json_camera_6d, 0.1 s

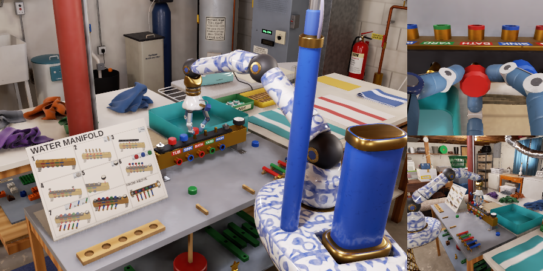R -35 -25 1737, 3 93 38, -99 8 -12, 27, tips 0 -21 146, 18 11 146, -19 11 146. Base. Camera 856, 2 -91 -41
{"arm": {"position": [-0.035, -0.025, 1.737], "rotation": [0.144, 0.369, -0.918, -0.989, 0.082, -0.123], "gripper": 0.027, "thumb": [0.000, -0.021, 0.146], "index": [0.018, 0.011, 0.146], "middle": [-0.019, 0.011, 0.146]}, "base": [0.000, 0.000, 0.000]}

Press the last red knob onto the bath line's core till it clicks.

{"arm": {"position": [-0.036, -0.019, 1.740], "rotation": [0.144, 0.369, -0.918, -0.989, 0.081, -0.123], "gripper": 0.012, "thumb": [0.000, -0.001, 0.135], "index": [-0.007, -0.004, 0.130], "middle": [0.007, -0.003, 0.130]}, "base": [0.000, 0.000, 0.000]}
